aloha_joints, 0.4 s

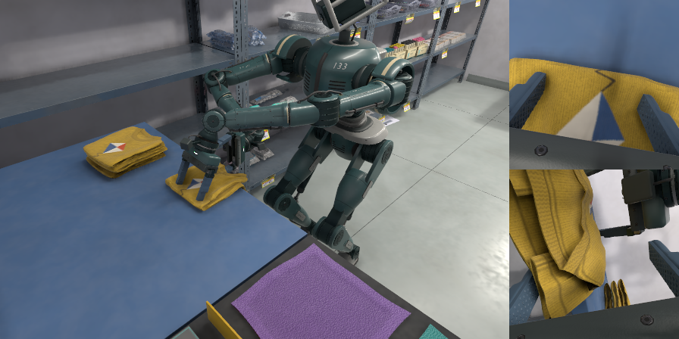R joints 74 35 -112 112 -32 -74 22, 545 -71 820, 98 22 0, 0 1 100, 107. L joints 91 -5 -98 37 -105 64 48, 698 -2 823, 51 1 -86, 0 -100 -1, 96. Torso joints 246. Base. Camera 1086 704 1416, -56 -62 -56, -74 67 0
[1.585, -0.091, -1.715, 0.644, -1.835, 1.120, 0.837, 0.87, 1.291, 0.604, -1.952, 1.963, -0.564, -1.294, 0.389, 0.98, 0.246, 0.000, 0.000, 0.000]

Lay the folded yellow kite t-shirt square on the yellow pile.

[1.578, -0.099, -1.718, 0.629, -1.835, 1.117, 0.830, 0.87, 1.288, 0.607, -1.947, 1.969, -0.565, -1.295, 0.384, 0.88, 0.247, 0.000, 0.000, 0.000]
